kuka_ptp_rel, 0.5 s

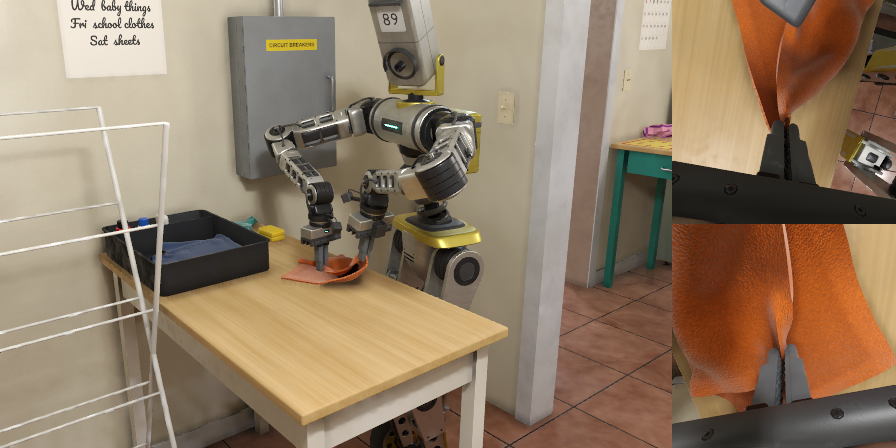R joints 77 21 -113 113 67 -70 -13, 304 -42 19, 0 1 -100, 93 37 1, 5. L joints 80 55 -111 144 57 -64 20, 249 121 94, 7 -25 -97, -97 -25 0, 3. Torso joints 469. Base. Camera 901 1529 631, -36 -89 -28, -92 38 -1

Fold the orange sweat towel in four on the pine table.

R: PTP_REL {A1 0.02, A2 -0.13, A3 0.06, A4 -0.16, A5 0.58, A6 -0.21, A7 -0.31}
R: GRIP(0.0)
L: GRIP(0.0)
